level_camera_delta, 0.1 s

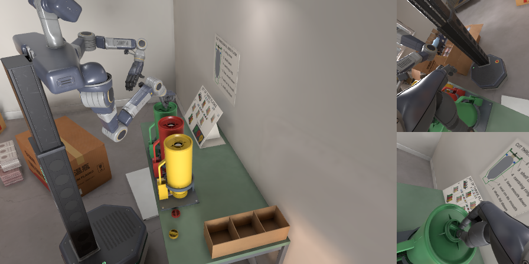R -172 789 1397, 6 100 7, 40 -9 91, 0, tips 15 41 124, 16 55 125, 6 45 63, -10 43 56, -22 42 51. L -364 718 1525, 10 99 3, 39 -6 92, 96, tips 15 36 106, 21 -130 107, 4 -131 108, -13 -131 105, -31 -125 84. Base. Camera 1779, 1 57 82, 100 -2 0

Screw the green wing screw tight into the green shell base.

R498504495499555499500t505526488i505474486m500500500r500499499l500500500 L500500500500500500500i500500500m500500499r501500500l500500500 B500500500
